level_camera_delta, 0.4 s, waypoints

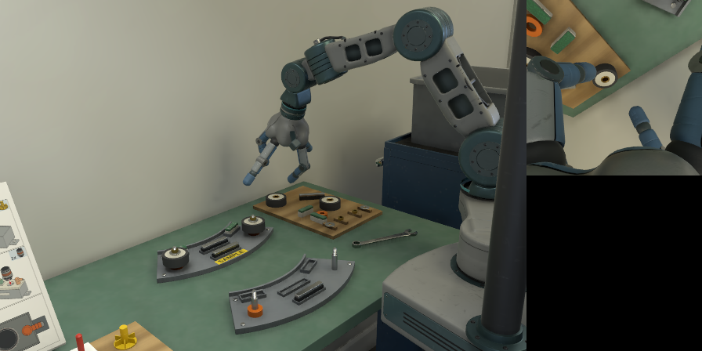R 23 448 1306, -21 94 27, -74 -34 58, 66, tips 0 -42 157, 124 0 138, 0 42 158, -124 0 138. Camera 582, -1 34 94, 100 4 0

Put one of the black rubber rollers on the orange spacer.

R491547572471498476499t500500500i500500500m500500500r500500500
